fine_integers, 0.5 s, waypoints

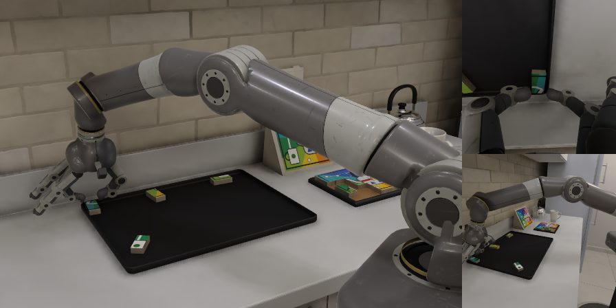R 888 -41 35, 26 -10 -96, 49 87 4, 26, tips 0 -26 158, 30 124 157, 0 24 160, -30 124 157. Base. Camera -93 733 562, 55 -76 -33, -81 -58 -1
88754,-4070,3498,7314,27660,-471,2626,0,-2594,15789,3034,12399,15719,0,2362,16037,-3034,12420,15700,0,0,0

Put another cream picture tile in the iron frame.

88794,-3976,2010,7312,27660,-472,2145,0,-2377,15681,3034,12512,15639,0,2221,15971,-3034,12517,15636,0,0,-5
